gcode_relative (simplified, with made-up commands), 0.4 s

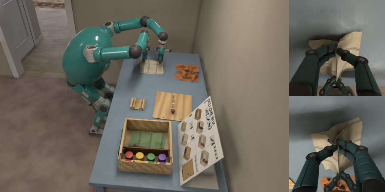R 442 31 71, 3 0 -100, 1 100 0, 0, tips 0 -6 142, 12 8 145, -12 8 145. L 576 35 70, -3 2 -100, 0 -100 -2, 0, tips 0 6 142, 12 -8 144, -12 -9 145. Base. Camera 649 -1682 1090, -9 77 -63, 99 14 4

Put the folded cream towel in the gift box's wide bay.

T1 G91 G1 X-1.0 Y-0.4 Z50.8 A-0.4 B0.2 C1.5 S0.0
T2 G91 G1 X0.8 Y-0.3 Z49.7 A-0.1 B0.1 C1.2 S0.0
